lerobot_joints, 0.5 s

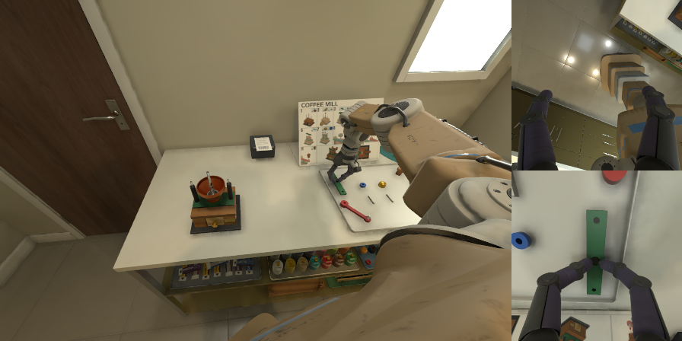R joints 86 58 -126 35 -62 30 15, 340 -666 33, 0 0 -100, 50 87 0, 10, tips 0 -14 145, 0 12 145. L joints 170 22 -143 100 -77 65 -130, 318 296 438, 0 0 -100, 0 -100 0, 126, tips 0 75 146, 0 -74 147. Torso joints 516. Base. Head -36 42. Camera 88 -51 592, 60 -43 -67, -58 -81 0
{"right_j1.pos": 86.1, "right_j2.pos": 58.3, "right_j3.pos": -125.7, "right_j4.pos": 34.9, "right_j5.pos": -61.9, "right_j6.pos": 30.0, "right_j7.pos": 14.9, "right_grip.pos": 8, "right_thumb_x.pos": 0.0, "right_thumb_y.pos": -14.3, "right_thumb_z.pos": 144.8, "right_index_x.pos": 0.0, "right_index_y.pos": 12.4, "right_index_z.pos": 144.9, "left_j1.pos": 169.6, "left_j2.pos": 21.7, "left_j3.pos": -142.6, "left_j4.pos": 99.8, "left_j5.pos": -77.2, "left_j6.pos": 65.2, "left_j7.pos": -129.9, "left_grip.pos": 100, "left_thumb_x.pos": 0.0, "left_thumb_y.pos": 74.6, "left_thumb_z.pos": 146.0, "left_index_x.pos": 0.0, "left_index_y.pos": -74.0, "left_index_z.pos": 146.6, "t1.pos": 516.0, "forward.pos": 0.0, "left.pos": 0.0, "turn_left.pos": 0.0, "pan.pos": -35.7, "tilt.pos": 41.8}

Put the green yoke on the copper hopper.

{"right_j1.pos": 103.2, "right_j2.pos": 64.4, "right_j3.pos": -118.1, "right_j4.pos": 64.2, "right_j5.pos": -76.6, "right_j6.pos": 12.2, "right_j7.pos": 14.0, "right_grip.pos": 0, "right_thumb_x.pos": 0.0, "right_thumb_y.pos": -7.2, "right_thumb_z.pos": 142.1, "right_index_x.pos": 0.0, "right_index_y.pos": 1.3, "right_index_z.pos": 140.5, "left_j1.pos": 169.6, "left_j2.pos": 21.8, "left_j3.pos": -142.8, "left_j4.pos": 99.8, "left_j5.pos": -77.1, "left_j6.pos": 65.1, "left_j7.pos": -130.0, "left_grip.pos": 100, "left_thumb_x.pos": 0.0, "left_thumb_y.pos": 74.6, "left_thumb_z.pos": 146.0, "left_index_x.pos": 0.0, "left_index_y.pos": -74.0, "left_index_z.pos": 146.6, "t1.pos": 516.1, "forward.pos": 0.0, "left.pos": 0.0, "turn_left.pos": 0.0, "pan.pos": -35.7, "tilt.pos": 41.8}
